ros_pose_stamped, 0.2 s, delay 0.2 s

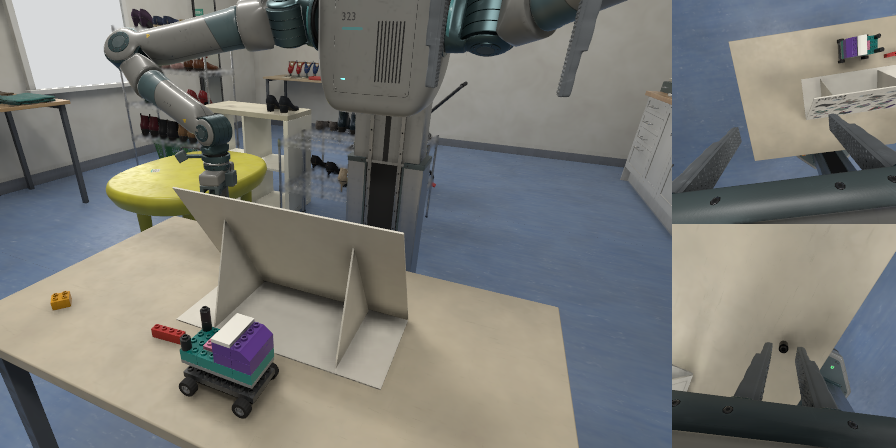R 282 -339 787, 0 0 -100, -95 -32 0, 34. L 551 285 1216, 0 0 -100, 0 -100 0, 128. Base. Camera 1050 301 1249, -84 -34 -42, -39 92 3
right_pose: {position: {x: 0.2818, y: -0.3392, z: 0.7865}, orientation: {x: 0.812, y: -0.584, z: 0.000, w: 0.000}}
right_gripper: {position: 0.0343}
left_pose: {position: {x: 0.5510, y: 0.2848, z: 1.2156}, orientation: {x: -1.000, y: 0.000, z: 0.001, w: 0.001}}
left_gripper: {position: 0.1280}
base: {forward: 0.0000, left: 0.0000, turn_left: 0.000}

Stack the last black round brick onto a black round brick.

right_pose: {position: {x: 0.2830, y: -0.3389, z: 0.7691}, orientation: {x: 0.812, y: -0.584, z: 0.000, w: 0.000}}
left_pose: {position: {x: 0.5512, y: 0.2848, z: 1.2155}, orientation: {x: -1.000, y: 0.000, z: 0.001, w: 0.000}}
base: {forward: 0.0000, left: 0.0001, turn_left: 0.000}
